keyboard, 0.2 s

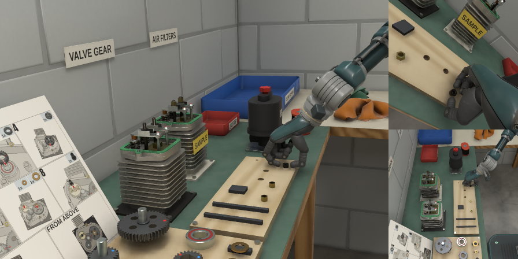R 208 408 1033, 0 100 -1, -93 1 38, 12, tips 17 28 106, 18 66 108, 6 44 74, -10 40 66, -21 40 60. Base. Camera 1240, -1 28 96, 100 5 0

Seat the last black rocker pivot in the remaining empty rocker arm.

> f1
